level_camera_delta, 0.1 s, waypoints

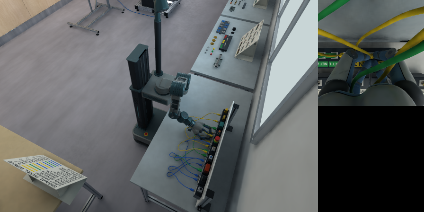R 377 1310 673, 81 43 -39, 58 -64 50, 7, tips 0 -16 156, 21 0 157, 0 10 153, -8 0 153. Base. Camera 1385, -1 81 59, 100 1 0

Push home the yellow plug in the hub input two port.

R516498495499499500493t500519489i468500481m500481487r519500487 B500500500
